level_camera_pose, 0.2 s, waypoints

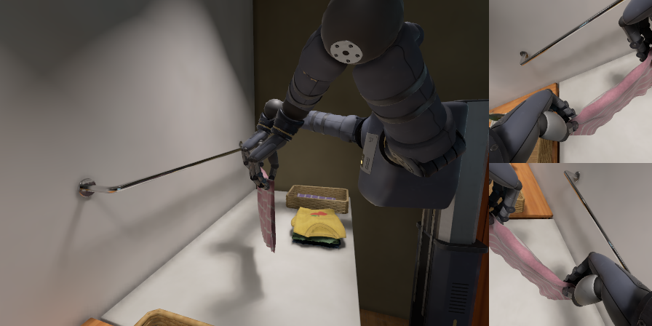R 37 178 863, 14 99 1, -96 14 -23, 0, tips 15 36 125, 21 49 125, 4 49 126, -12 46 120, -27 49 109. L 57 179 661, 14 99 2, 99 -14 -3, 0, tips 16 -40 124, 23 -53 126, 4 -51 125, -12 -48 120, -27 -49 109. Base. Camera 492, 0 18 98, 100 3 0
R509545466514599501404514477000t500500500i500500500m500500500r500500500l500500500 L514545415514599502599486497000t500500500i500500500m500500500r500500500l500500500 B500500500

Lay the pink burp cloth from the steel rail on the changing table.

R519557471518598502405518475000t502521492i498488495m501494497 L524557420518598502598482499000t501482493i498511495m500504498r500499502
